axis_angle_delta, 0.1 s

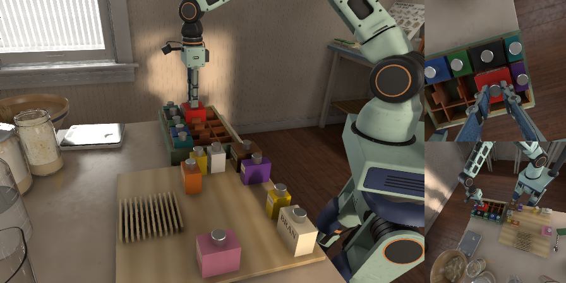R 586 -132 114, 0 0 -100, 50 -86 0, 25. Base. Camera 291 762 480, 21 -85 -49, -97 -25 2

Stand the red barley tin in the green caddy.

position: -0.1 -0.1 -1.8; rotation: -0.59 -0.65 -0.49 0.1; gripper: 0.1
base: 0.0 0.0 0.0
